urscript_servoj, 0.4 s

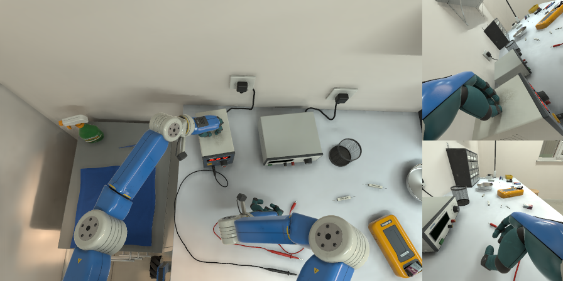R joints 92 53 -124 120 -123 89 40, 498 -301 815, 61 -16 -78, -35 -93 -8, 12, tips 17 28 106, 17 66 108, 7 43 74. L joints 79 9 -50 32 93 -53 -43, 725 -121 917, 8 -16 -98, -39 90 -18, 9, tips 15 -35 124, 21 -58 125, 4 -58 126. Torso joints 558. Base. Camera 377 -113 1893, 31 0 -95, -3 -100 -1
servoj([1.6120, 0.9255, -2.1675, 2.0907, -2.1477, 1.5553, 0.6963]) # right
rq_move(223) # right
set_thumb([0.017, 0.028, 0.106]) # right
set_index([0.017, 0.066, 0.108]) # right
set_middle([0.007, 0.043, 0.074]) # right
servoj([1.3830, 0.1562, -0.8682, 0.5545, 1.6161, -0.9280, -0.7530]) # left
rq_move(232) # left
set_thumb([0.015, -0.035, 0.124]) # left
set_index([0.021, -0.058, 0.125]) # left
set_middle([0.004, -0.058, 0.126]) # left
set_torso([0.558])
set_base([0.000, 0.000, 0.0000])

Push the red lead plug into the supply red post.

servoj([1.5549, 1.0200, -2.2215, 2.0686, -2.1031, 1.5898, 0.7594]) # right
set_index([0.018, 0.066, 0.108]) # right
servoj([1.3773, 0.1351, -0.8626, 0.5113, 1.6248, -0.9252, -0.7861]) # left
rq_move(200) # left
set_thumb([0.018, -0.022, 0.127]) # left
set_middle([0.004, -0.058, 0.125]) # left
set_torso([0.557])
set_base([0.000, 0.000, 0.0003])
